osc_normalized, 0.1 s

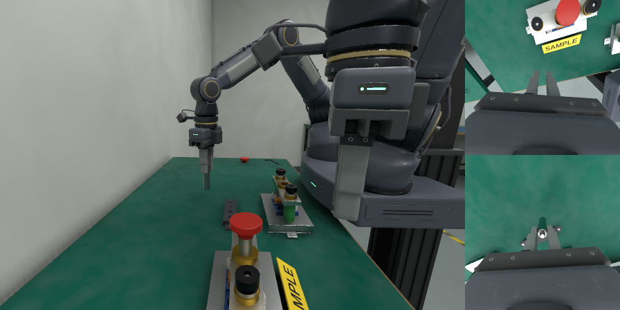R 502 67 122, 0 0 -100, -37 -93 0, 19. L 302 486 217, 0 0 -100, -35 -94 0, 15. Base. Camera 413 696 314, 2 -97 -23, -100 -2 1

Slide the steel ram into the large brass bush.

[-0.133, 0.031, 0.047, 0.001, -0.002, 0.020, 1.00, 0.000, 0.000, 0.000, 0.000, 0.000, 0.000, 0.73, 0.000, 0.000, 0.000]
